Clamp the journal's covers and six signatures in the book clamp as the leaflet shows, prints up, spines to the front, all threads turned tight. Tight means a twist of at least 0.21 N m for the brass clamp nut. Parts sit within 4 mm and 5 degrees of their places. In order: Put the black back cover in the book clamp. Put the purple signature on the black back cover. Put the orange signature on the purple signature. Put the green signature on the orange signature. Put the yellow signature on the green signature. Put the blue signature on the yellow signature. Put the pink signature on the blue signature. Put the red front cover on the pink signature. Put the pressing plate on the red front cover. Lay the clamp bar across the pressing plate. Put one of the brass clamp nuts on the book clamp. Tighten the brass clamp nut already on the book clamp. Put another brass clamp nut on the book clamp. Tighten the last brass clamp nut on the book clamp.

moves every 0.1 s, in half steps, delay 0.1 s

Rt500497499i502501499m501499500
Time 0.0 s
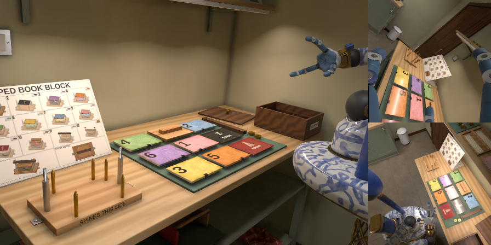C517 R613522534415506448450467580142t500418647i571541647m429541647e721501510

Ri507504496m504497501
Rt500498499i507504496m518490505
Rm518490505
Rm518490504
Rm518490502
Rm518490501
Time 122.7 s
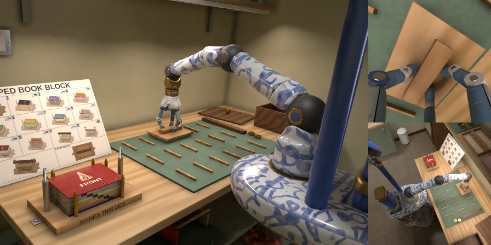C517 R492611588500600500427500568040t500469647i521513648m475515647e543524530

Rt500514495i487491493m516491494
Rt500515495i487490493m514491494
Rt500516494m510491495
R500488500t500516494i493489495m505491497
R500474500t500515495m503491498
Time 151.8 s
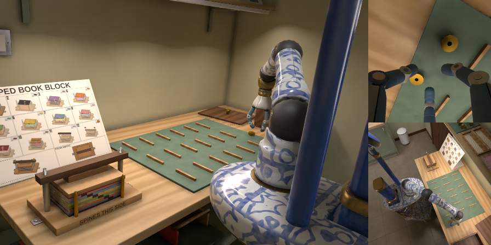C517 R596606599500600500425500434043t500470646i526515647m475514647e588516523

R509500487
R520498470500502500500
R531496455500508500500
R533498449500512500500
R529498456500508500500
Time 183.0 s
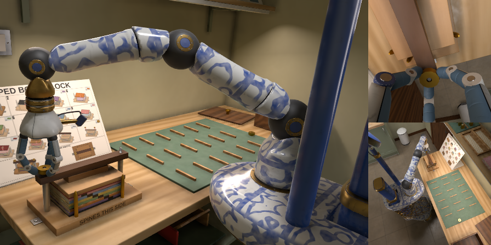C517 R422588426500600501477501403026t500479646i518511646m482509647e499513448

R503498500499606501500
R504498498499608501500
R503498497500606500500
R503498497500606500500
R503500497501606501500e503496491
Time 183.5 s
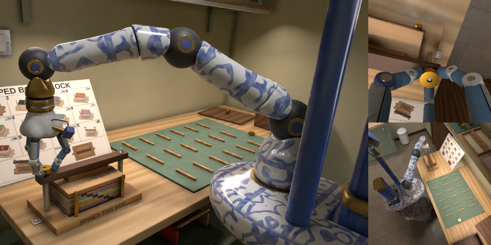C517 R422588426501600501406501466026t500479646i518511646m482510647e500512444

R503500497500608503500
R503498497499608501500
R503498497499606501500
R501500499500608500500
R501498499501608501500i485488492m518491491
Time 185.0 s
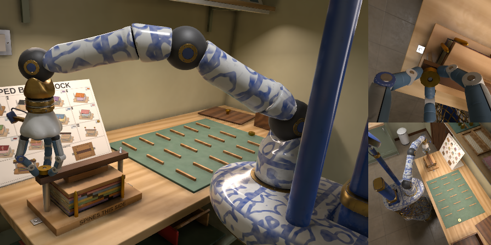C517 R422588426500600502588499547026t500479646i519510647m483510646e502511431

hold
R501498501500504500500i482491491m515491491
hold
hold
R501500501500496500500t500510496i487492494m512493494
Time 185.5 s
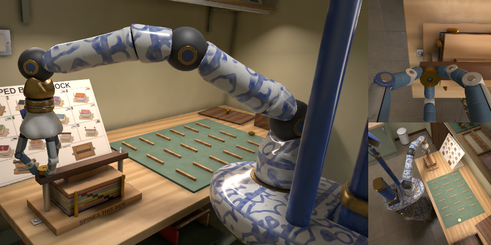C517 R422588426500600502595499530026t500479646i519511647m483509646e502511431

R501498501500492500500t500503498i496497498m504498498
R501498501500480500500t500499500i501500500m500501500
R501500501500460500500t500499500i502500500m499501500
R500500500499430499500t500499500i502501500m499502500
R500498500500404497500t500498500i502501500m498502500
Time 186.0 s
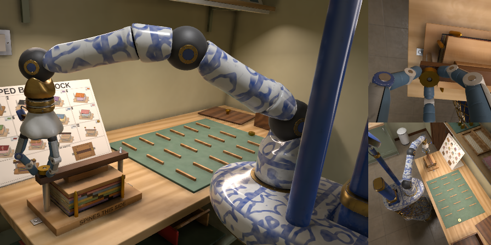C517 R422588426500600502586499551029t500476647i520511647m481510647e502511432

R500498500501392499500t500495500i505503500m495504500
R500498500500388500500m495503500
R500500500499388499500t500497500i503502500
R500500500500388497500
R500500500500388497500
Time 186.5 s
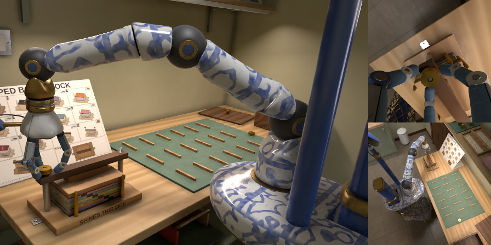C517 R422588426500600502503498600041t500472647i525514647m476514647e501511436

R500498500499390499500
R501498501499388499500
R500500500500388500500
R500500500501390499500
R500498500500388497500
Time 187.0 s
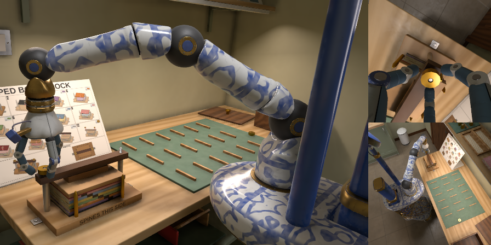C517 R422588426500600502416499554041t500472647i525515647m475514647e501511441

R500498500500388497500
R500500500499388499500
R500500500500386500500
R500500500501388499500
R500500500501388499500
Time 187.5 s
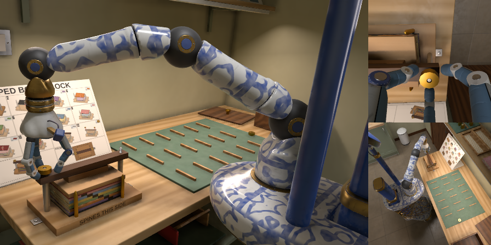C517 R422588426500600501411501454041t500472647i525515647m475514647e500512445

R500500500500390497500
R501500501500390497500
R500500500500388500500
R500500500500388500500
R500498500501390499500
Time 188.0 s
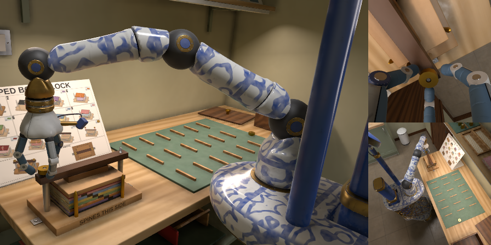C517 R422588426500600501494501400041t500472647i525515647m475514647e499513449

R500498500500388497500
R500500500500388497500e496514519
R501500499500388500500
R500500500500390500500
R501498499501390499500
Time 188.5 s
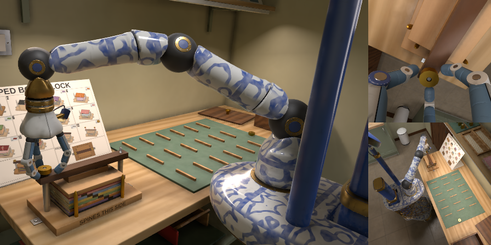C517 R422588426500600501583501444041t500472647i525515647m475514647e498516453

R500500500501396499500
R500500500499434499500
hold
hold
R500500500501500501500
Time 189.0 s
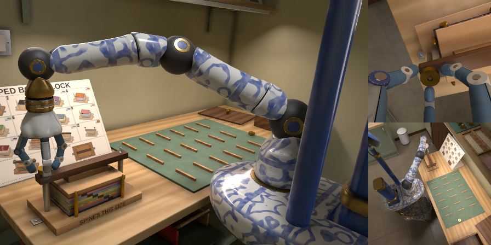C517 R422588426501600501600499501041t500472647i525515647m475514647e497517454

hold
R501498501500500500500
Rt500503500i496498500m503499500
Rt500505500i495497500m505498500
R500500500t500505500i495497500
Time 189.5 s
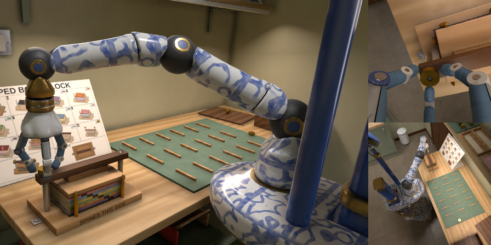C517 R422588426500600501600500502038t500473647i524514647m476513647e497517455

Rt500505500i494497499m505497500
Rt500505500i494497500m505497500
Rt500501500i499499500
Rm505497499
Rt500506497i492495496m506496497
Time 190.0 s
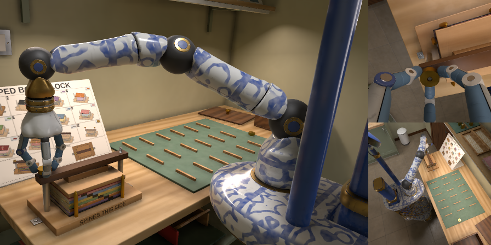C517 R422588426500600502600500501027t500478647i519511647m483510647e497517454

Rt500512495i486492493m511494494
R500500500i485492493m511494494
R500500500500508500500
R500498500500544500500
R500498500499584501500
R501500499499602501500i486492493m511492494
R501500499500606500500t500512495i484491492m513491493
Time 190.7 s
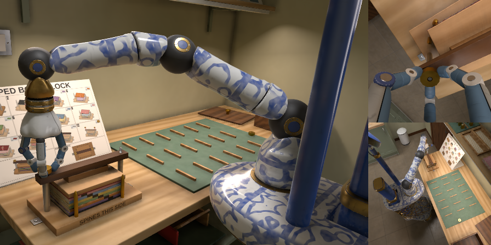C517 R422588426500600501592500461026t500479647i519511647m483510646e498516453

R501498499500608500500t500514494i483490491m514491492
R503498500501608501500i482490491m515491492
R503500500501608501500
R503500500499606501500
R503498500499606501500e503494494
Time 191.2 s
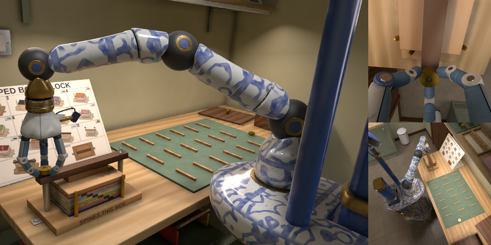C517 R422588426500600502517502401025t500478647i518510647m483509646e499513449

R503498500500606500500
R501500499500608500500i484490491m517491491
R504500498499606501500
R504500498499606501500
R503500497500608500500
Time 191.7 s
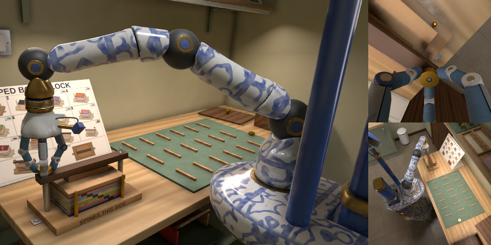C517 R422588426500600501427501431025t500479646i517511646m482510647e500512446

R503498497500608500500
R503500497500608500500i485488492
R503500497501606501500
R503500497500606503500
R503500497499608501500
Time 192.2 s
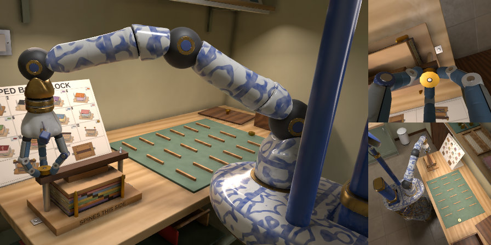C517 R422588426500600502403500524025t500479646i518511647m482510647e500511441

R503500497499606501500
R503500497500606500500
R503500497501606501500
R500500497501606501500
R500500497499606501500i483489491
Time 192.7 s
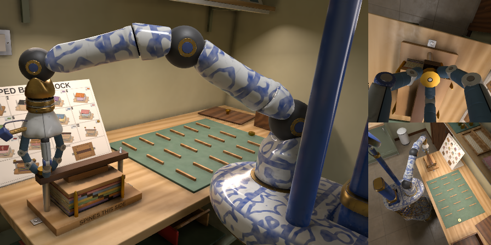C517 R422588426500600502467498595025t500480646i519511647m483511646e501511437

R501500499499608501500
R501500499501608501500
R501500499501608501500
R500500500499608501500
R500500500499608501500
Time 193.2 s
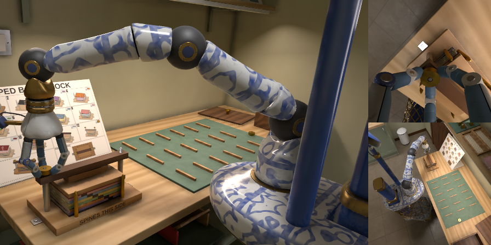C517 R422588426500600501562499579025t500479646i519511647m484511646e502511433

R500500500501598501500
R501500501501564501500i482490490m515489491
R501500501500524500500
Rt500511496i484492492m513491493
Rt500510496i486493493m511493494
